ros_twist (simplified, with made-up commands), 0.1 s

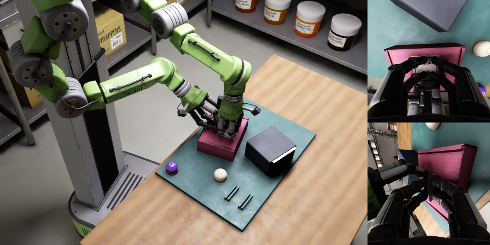R 454 -2 953, 79 -1 -61, -61 -3 -79, 4, tips 19 -9 146, 18 11 145, -18 13 148, -18 -10 146. L 499 -7 937, 1 -1 -100, -5 -100 1, 6, tips 18 12 144, 18 -11 144, -18 -11 144, -18 9 144. Base. Camera 737 -910 1972, -28 62 -73, 91 41 0

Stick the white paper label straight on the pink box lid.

right_twist: {linear: {x: 0.000, y: 0.000, z: 0.000}, angular: {x: 0.00, y: 0.00, z: 0.00}}
right_gripper: {position: 0.026}
right_thumb: {thumb_x: 0.000, thumb_y: 0.000, thumb_z: 0.000}
right_index: {index_x: 0.000, index_y: 0.000, index_z: 0.000}
right_middle: {middle_x: 0.000, middle_y: 0.015, middle_z: 0.002}
right_ring: {ring_x: 0.000, ring_y: 0.000, ring_z: 0.000}
left_twist: {linear: {x: 0.003, y: -0.003, z: -0.005}, angular: {x: 0.00, y: 0.00, z: 0.00}}
left_gripper: {position: 0.000}
left_thumb: {thumb_x: 0.000, thumb_y: 0.000, thumb_z: 0.000}
left_index: {index_x: 0.000, index_y: -0.009, index_z: 0.013}
left_middle: {middle_x: 0.000, middle_y: 0.000, middle_z: 0.000}
left_ring: {ring_x: 0.000, ring_y: 0.010, ring_z: 0.004}
cmd_vel: {linear: {x: 0.000, y: 0.000}, angular: {z: 0.00}}
